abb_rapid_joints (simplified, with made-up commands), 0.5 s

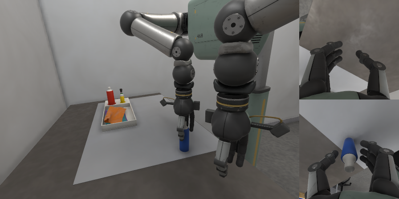R joints 91 -7 -117 107 -64 -6 -18, 327 72 84, -1 -1 -100, -77 -64 1, 57, tips 0 -38 145, 23 36 146, 0 37 146, -23 36 146. L joints 101 61 -124 128 -68 -10 -4, 374 299 123, -1 0 -100, 92 39 -1, 35, tips 0 27 145, 23 -25 147, 0 -25 147, -23 -25 147. Torso joints 756. Base. Camera 654 494 394, -39 -87 -30, -90 43 -8
T_ROB_R: MoveAbsJ [91.1,-7.2,-116.5,106.7,-64.3,-6.1,-17.5], v10, fine, tool0;
T_ROB_R: g_MoveTo 56.6;
T_ROB_R: Set_thumb [0.0,-37.7,144.5];
T_ROB_R: Set_index [23.0,36.2,146.2];
T_ROB_R: Set_middle [0.0,36.7,146.3];
T_ROB_R: Set_ring [-23.0,36.3,146.2];
T_ROB_L: MoveAbsJ [100.8,61.2,-124.1,127.9,-67.5,-10.2,-4.2], v10, fine, tool0;
T_ROB_L: g_MoveTo 34.7;
T_ROB_L: Set_thumb [0.0,26.9,145.3];
T_ROB_L: Set_index [23.0,-25.3,146.7];
T_ROB_L: Set_middle [0.0,-25.5,146.9];
T_ROB_L: Set_ring [-23.0,-25.3,146.8];
Set_torso [756.2];
Set_base [0.0,0.0,0.0];

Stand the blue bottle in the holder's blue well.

T_ROB_R: MoveAbsJ [91.1,-7.1,-116.5,106.8,-64.4,-6.1,-17.5], v10, fine, tool0;
T_ROB_R: g_MoveTo 39.7;
T_ROB_R: Set_thumb [0.0,-27.8,144.5];
T_ROB_R: Set_index [23.0,28.8,146.3];
T_ROB_R: Set_middle [0.0,28.0,146.4];
T_ROB_R: Set_ring [-23.0,28.9,146.3];
T_ROB_L: g_MoveTo 35.1;
T_ROB_L: Set_thumb [0.0,27.4,145.4];
T_ROB_L: Set_index [23.0,-25.2,146.8];
T_ROB_L: Set_middle [0.0,-25.6,146.8];
T_ROB_L: Set_ring [-23.0,-25.2,146.9];
Set_base [-0.1,0.0,0.0];
